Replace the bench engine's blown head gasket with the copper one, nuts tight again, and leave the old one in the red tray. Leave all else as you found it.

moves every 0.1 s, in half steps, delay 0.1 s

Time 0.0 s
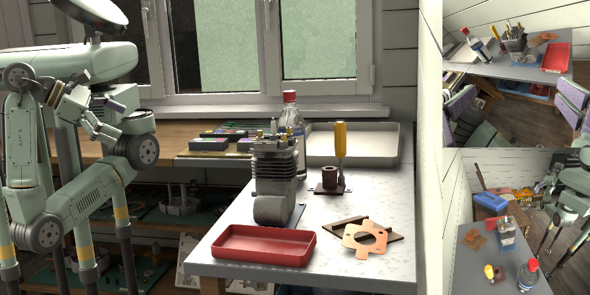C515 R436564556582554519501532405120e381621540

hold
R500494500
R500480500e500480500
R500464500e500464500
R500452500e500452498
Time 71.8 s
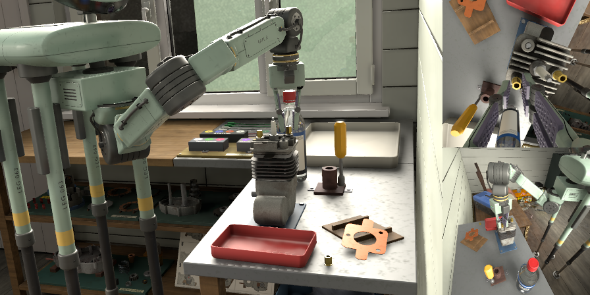C515 R537575575500600500401500514020e475538514

R502500498500616500500e504506497
R502500498500614500500e500502500
R502500498500618500500e500502500
R502500498500614500500e498498500
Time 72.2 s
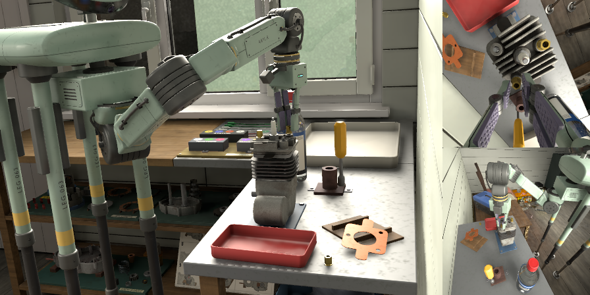C515 R537575575500600500444500583020e475538514

R501500496500614500500e498498498
R501500496500614500500e498500498
R499500496500616500500e500502498
R497502496500618500500e500504498
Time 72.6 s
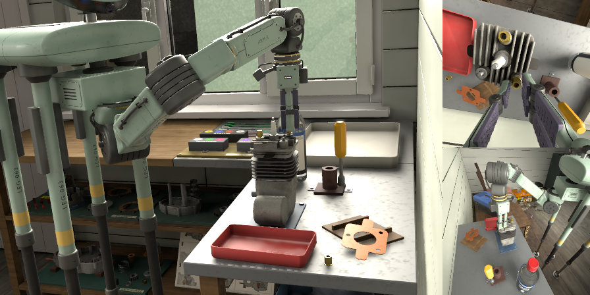C515 R538575574500600500523500597020e474537513

R498502498500616500500e500504498
R498500498500614500500e496496501
R498500498500616500500e498498498
R496500499500608500500
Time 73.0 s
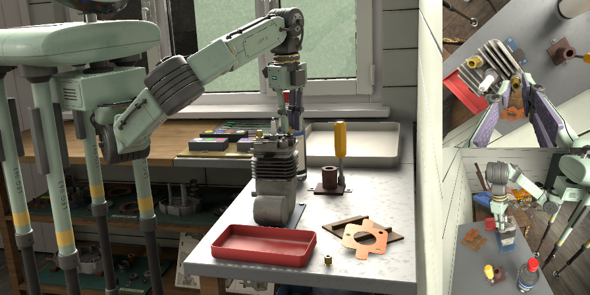C515 R537575573500600500588500548020e474538513

R498500498500570500500
R498500498500528500500
R500500500
hold
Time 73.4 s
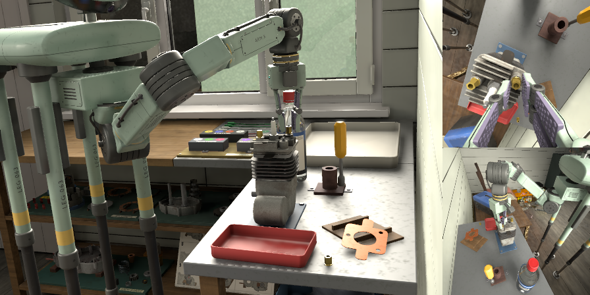C515 R537575573500600500600500508020e472535513

R500500502500494500489
R500500502500464500500
R502500502500430500500
R504500501500402500500
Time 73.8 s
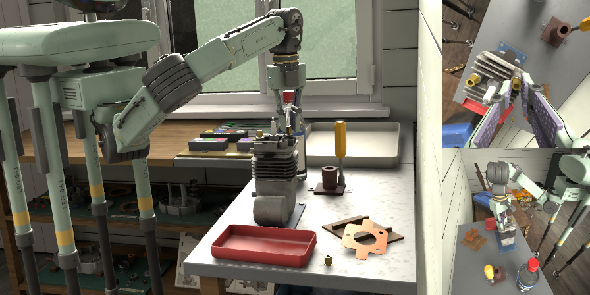C515 R537575573500600500597500525014e473537513

R504500501500392500500
R504500501500388500500e526538498
R504500501500384500500e512516500
R502500502500382500500e500498502
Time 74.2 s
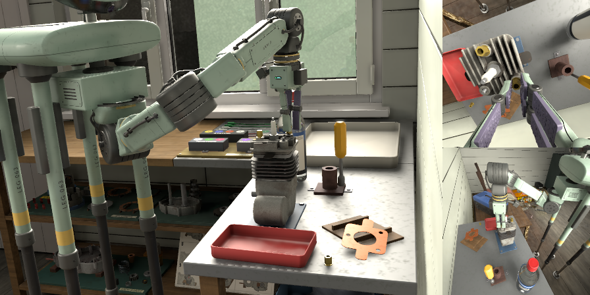C515 R537575574500600500552500585014e479546512

R503500504500382500500e502500502
R503500504500384500500e498494502
R501500504500384500500e500498502
R501500504502384500500e500500500
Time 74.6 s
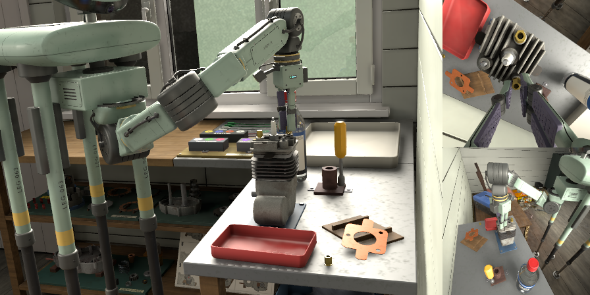C515 R537575574500600500471500596014e480546512

R500500502502386500500e498496500
R498500502500384500500e500502498
R498500502500386500500e502504500
R498500502500386500500e504506499
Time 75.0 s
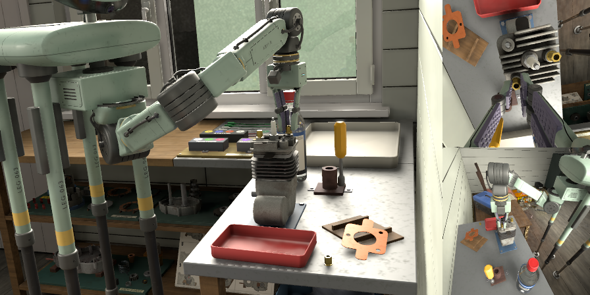C515 R537575575500600500410500543014e480546512

R498500502500382500500e496498499
R498500500500384500500e498500498
R498500500502386500500e495500497
R498500498502384500500e495498497
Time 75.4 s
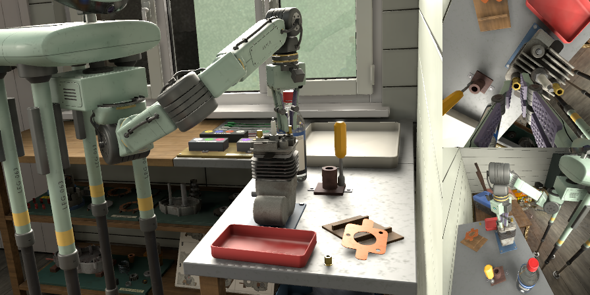C515 R536575575500600500408500462013e480546512

R498500498500384500500e498502498
R498500498500386500500e496498499
R500500498500386500500e498502498
R500500498500386500500e498500498
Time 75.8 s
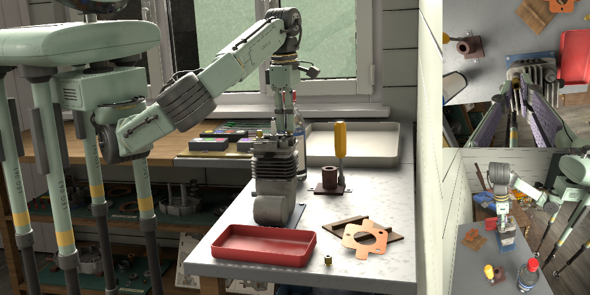C515 R536575574500600500467500406013e479546512

R500500498500386500500e504508497
R501500496500382500500e502506498
R501500496500392500500e508516499
R502500498500432500500
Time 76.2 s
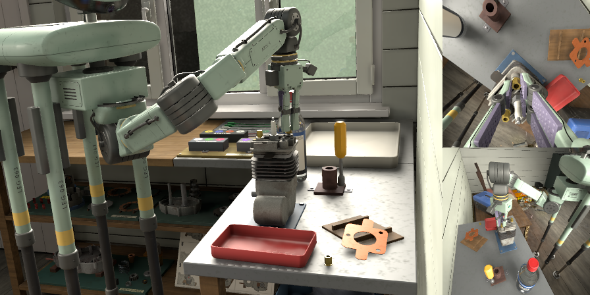C515 R536575574500600500547500412013e480547512

R500500500500472500500
R500500500
hold
R500500500500506500510
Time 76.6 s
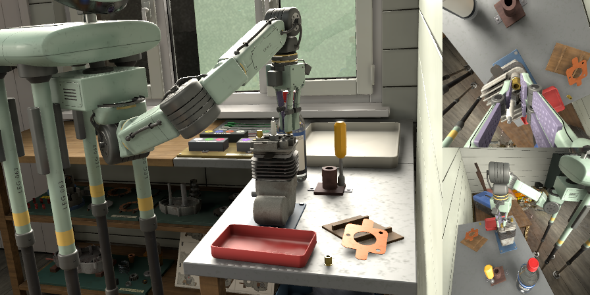C515 R536575574500600500564500423013e481550512

R500500500500536500506e490484500
R498500502500570500500e480468501
R498500502500594500500e474458502
R498500502500608500500e471452507
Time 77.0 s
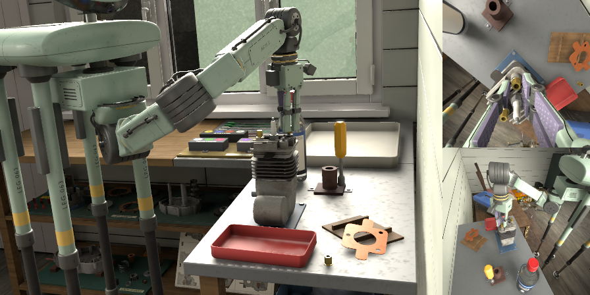C515 R536575574500600500526500403020e478544512

R501500504500614500500
R501500504500616500500e485474506
R501500504500614500500e492486503
R503500504500614500500e498494502
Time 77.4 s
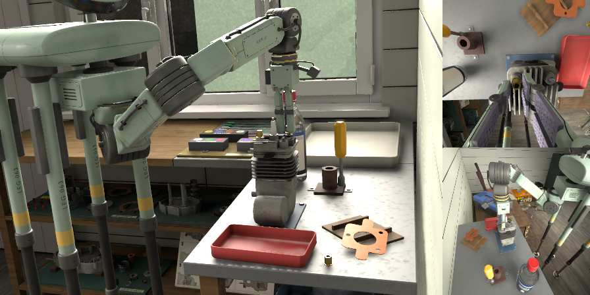C515 R536575575500600500455500411020e474538513

R502500502500614500500e506504501
R504500501500614500500e504502501
R504500501500614500500e502500502
R504500501500614500500e506506501
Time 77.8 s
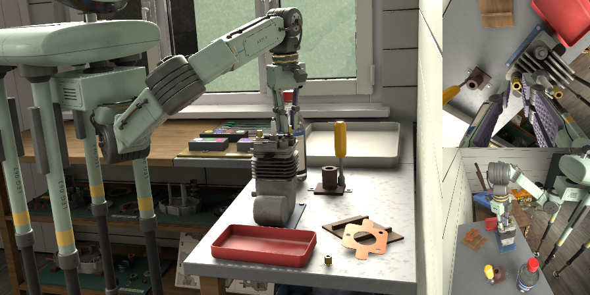C515 R536575575500600500404500472020e474538513

R504500499500616500500e504502501
R504500499500616500500e502498502
R504500497500618500500e500498502
R504500497498616500500e498494502
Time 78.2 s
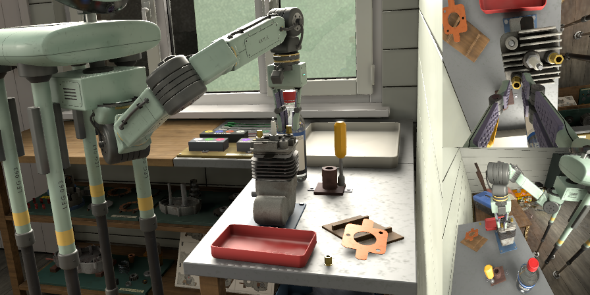C515 R537575575500600500415500552020e475538514

R503500495498616500500e500500500
R501500496500616500500e504506497
R501502496500616500500e497504496
R501500496500616500500e498502498
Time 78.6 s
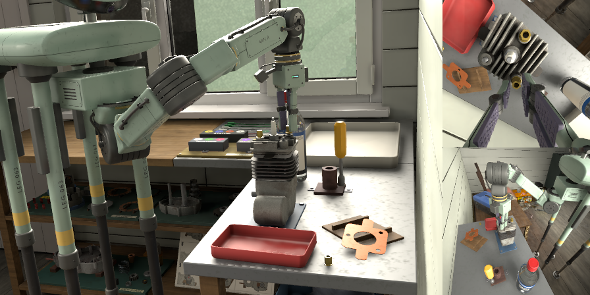C515 R538575574500600500483500598020e475538514

R499500496500614500500e496498499
R497500496500614500500e495500497
R497500494500618500500e495500497
R497500496500618500500e492494499
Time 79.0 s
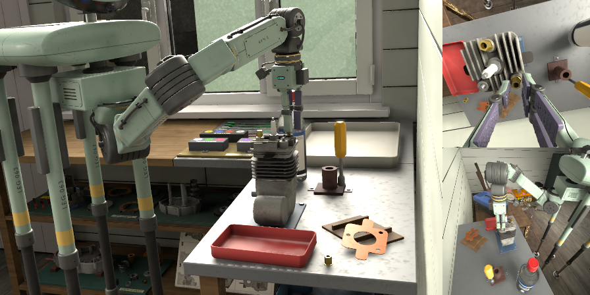C515 R537575573500600500569500573020e474538513

R495500497500616500500e496498499
R494500499500608500500
R498500498500568500500
R500500498500526500500
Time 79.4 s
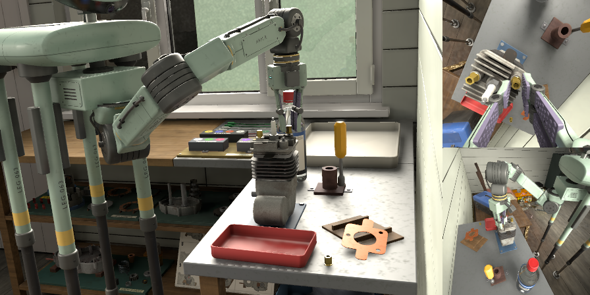C515 R537575573500600500599500513020e473536513

hold
R500500500500500500500
hold
R500500502500494500489
R502500502500464500500
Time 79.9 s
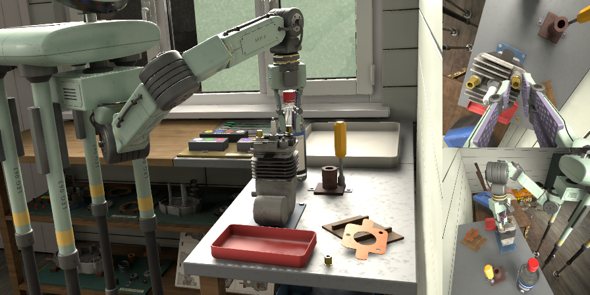C515 R537575573500600500600500508020e472535513

R502500502500430500500
R504500501500404500500
R506500501500392500500
R505500503500384500500e528540498
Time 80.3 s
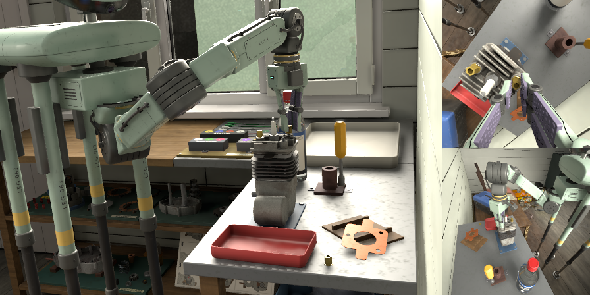C515 R537575573500600500587500549014e476541512

R505498503500386500500e512514502
R503498506502386500500e502498502
R503498506502386500500e504502501
R501498506500382500500e505500503
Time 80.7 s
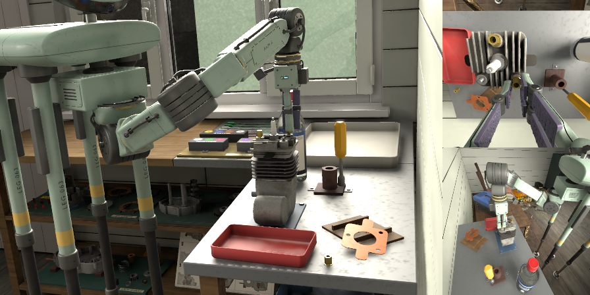C515 R538575574500600500523500597014e480546512

R501498506500386500500e504504501
R499498504500386500500e498494502
R499498504500384500500e500498500
R497498505500384500500e498496500
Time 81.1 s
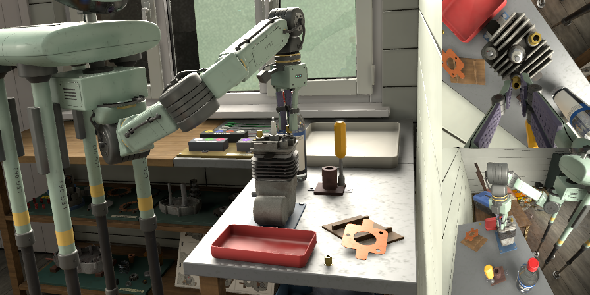C515 R538575575499600500443500582013e481546513

R496498503502384500500e496496499
R496496503502384500500e498500498
R496496501500384500500e496496499
R496496501500384500500e498498500
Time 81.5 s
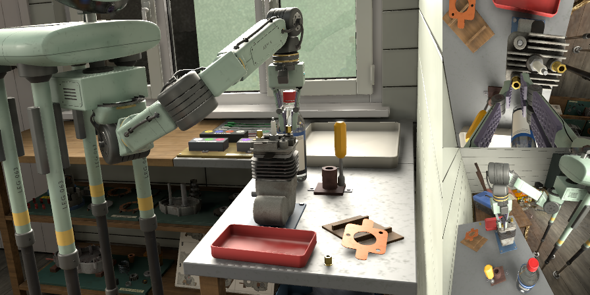C515 R537575575500600500401500513013e480546513

R496496499500384500500e496498499
R496496499500382500500e496498499
R497496496500386498500e497502496
R497496496500384500500e493498497
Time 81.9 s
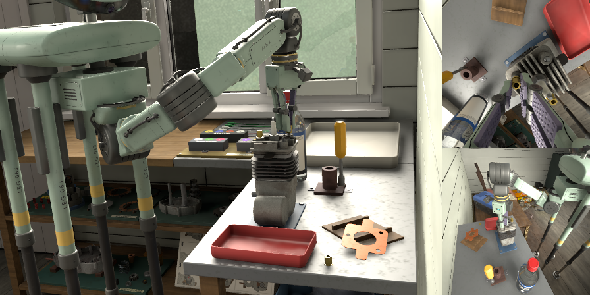C515 R536575575499600500424499435013e479546512

R497496496500384500500e495500497
R499496494500384500500e495500497
R499494494500384500500e502506498
R501494496500386500500e502504500
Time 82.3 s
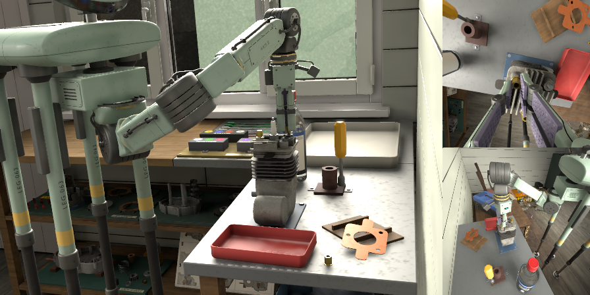C515 R535575574500600500498500400013e479546511

R501494496500390500500e508514499
R502494498500430500500
R500496498500474500500
hold
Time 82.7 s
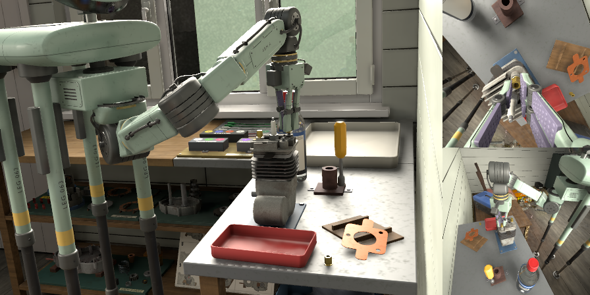C515 R536575573499600500563500422013e480549511

hold
R500496500500528500510
R498496502500558500507e482472501
R499498504500588498500
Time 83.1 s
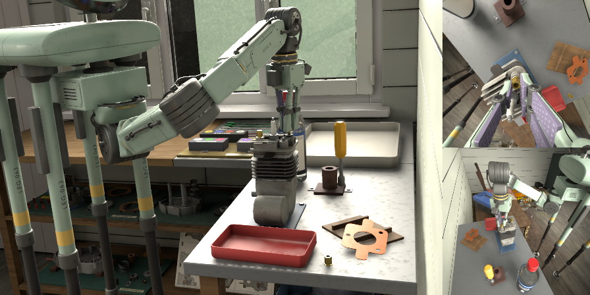C515 R536575573499600500559500419013e480549511

R499502504500606500500e470454505
R501502504500612500500e469448509
R501500504500614500500e481464509
R501500506500616500500e495486505
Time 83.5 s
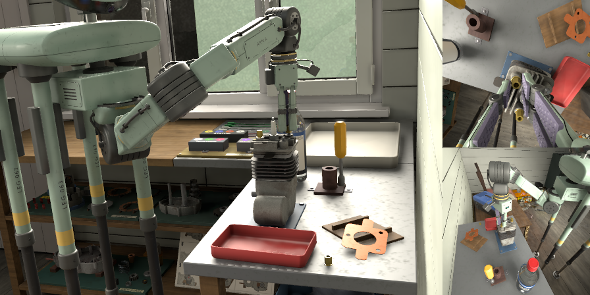C515 R535575574500600500492500400020e475539512

R503502506500616500500e502500502
R505502505500616500500e504502501
R505502503500614500500e504502501
R504502501500618500500e504504501
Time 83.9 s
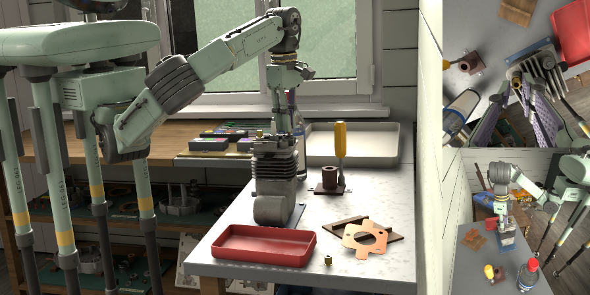C515 R536575575500600500421500438020e474537513

R506502501500618500500e504504501
R506500499500614500500e500496502
R506500499500616500500e502498502
R504500497500616500500e498496502
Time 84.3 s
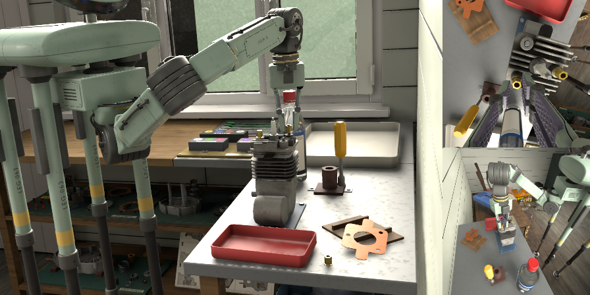C515 R537575575500600500401500517020e475538514

R504502497500606500500e502502500
R502500498498570500500
R502500500500528500500
R500500500500504500500
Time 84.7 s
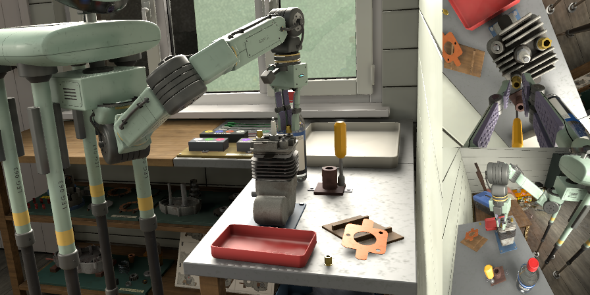C515 R538575575500600500437500577020e475537514

hold
R500500500500492500489
R498500500500454500500
R496500503500412500500
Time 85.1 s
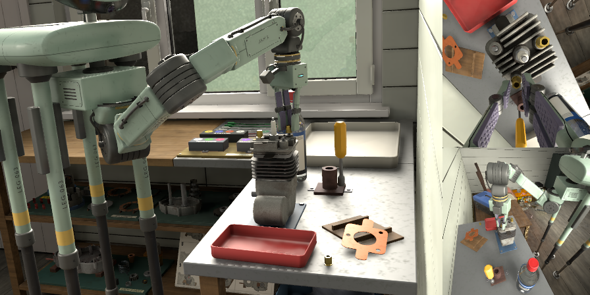C515 R538575575500600500437500578018e475537514

R496500503500390500500e527548492
R496498503500386500500e522536497
R496498501500382500500e508516497
R496498499500386500500e498500498
